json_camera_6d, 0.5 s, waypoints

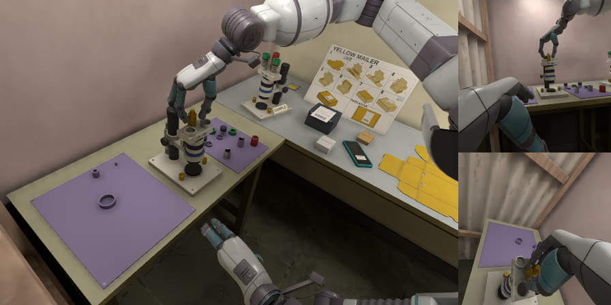R -100 -108 722, -14 74 66, -94 11 -33, 28, tips 22 34 154, 34 82 155, 9 83 154. L 9 235 660, -15 10 98, 71 70 4, 119, tips 21 14 152, 30 -130 154, 6 -130 154. Base. Camera 636, 13 -75 -65
{"right": {"position": [-0.100, -0.108, 0.722], "rotation": [0.316, 0.662, -0.680, -0.938, 0.111, -0.327], "gripper": 0.028, "thumb": [0.022, 0.034, 0.154], "index": [0.034, 0.082, 0.155], "middle": [0.009, 0.083, 0.154]}, "left": {"position": [0.009, 0.235, 0.660], "rotation": [0.685, -0.707, 0.173, 0.713, 0.700, 0.038], "gripper": 0.119, "thumb": [0.021, 0.014, 0.152], "index": [0.030, -0.130, 0.154], "middle": [0.006, -0.130, 0.154]}, "base": [0.000, 0.000, 0.000]}

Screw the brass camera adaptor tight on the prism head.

{"right": {"position": [-0.101, -0.108, 0.722], "rotation": [0.831, 0.448, -0.330, -0.537, 0.489, -0.687], "gripper": 0.028, "thumb": [0.022, 0.034, 0.154], "index": [0.034, 0.082, 0.155], "middle": [0.009, 0.083, 0.154]}, "left": {"position": [0.009, 0.235, 0.660], "rotation": [0.686, -0.707, 0.174, 0.713, 0.700, 0.038], "gripper": 0.119, "thumb": [0.021, 0.013, 0.152], "index": [0.030, -0.130, 0.154], "middle": [0.006, -0.130, 0.154]}, "base": [0.000, 0.000, 0.000]}
